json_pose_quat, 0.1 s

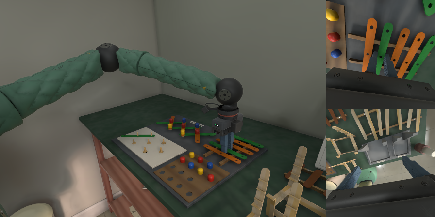R 679 -511 255, 0 0 -100, 0 -100 0, 110. L 816 -27 30, -1 0 -100, 100 6 -1, 17. Base. Camera 309 -445 422, 49 80 -34, 83 -55 -9
{"right": {"position": [0.679, -0.511, 0.255], "rotation": [0.001, -1.000, 0.000, 0.001], "gripper": 0.110}, "left": {"position": [0.816, -0.027, 0.030], "rotation": [0.002, -0.687, -0.727, 0.002], "gripper": 0.017}, "base": [0.000, 0.000, 0.000]}

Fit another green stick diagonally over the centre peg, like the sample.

{"left": {"position": [0.816, -0.027, 0.036], "rotation": [0.001, -0.687, -0.727, 0.002], "gripper": 0.000}}
